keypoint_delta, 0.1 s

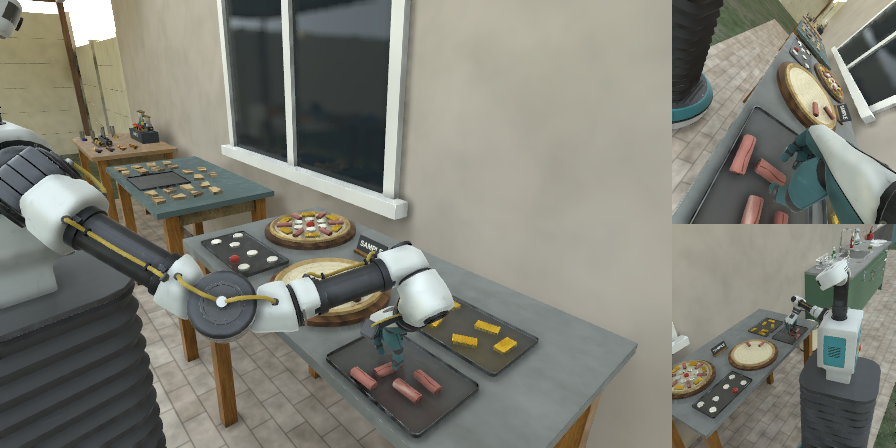R 107 541 660, 11 99 6, -48 0 88, 20, tips 15 22 124, 15 71 126, 7 44 74, -10 40 66, -21 39 59. Base. Camera 585, 0 36 93, 100 0 0

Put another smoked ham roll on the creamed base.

R501521500496500507504500492t500505500i500492500m500500500r500500499l500500499 B500500500
